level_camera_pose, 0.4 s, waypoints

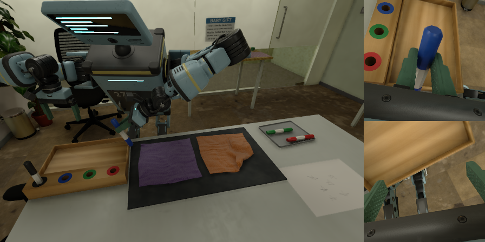R -489 390 634, -1 100 0, -100 -1 8, 110. L -255 418 593, -83 55 -9, -12 -2 99, 19. Base. Camera 1351, -1 55 83, 100 2 0
R378598408499600500400499508110 L436604398417555491488498599019 B500500500

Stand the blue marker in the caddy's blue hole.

L425606396414550491488498599016
